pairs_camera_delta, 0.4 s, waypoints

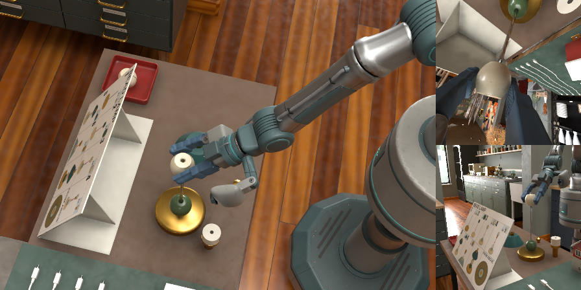R -84 70 1313, -80 41 44, 20 87 -45, 53. Base. Camera 2241, 8 -48 -88

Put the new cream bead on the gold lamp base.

position x=+1 y=+4 z=+8 rotation rx=+0.1 ry=+0.0 rz=+0.0 grip=-8 | base forward=+0 left=+0 turn_left=+0.0
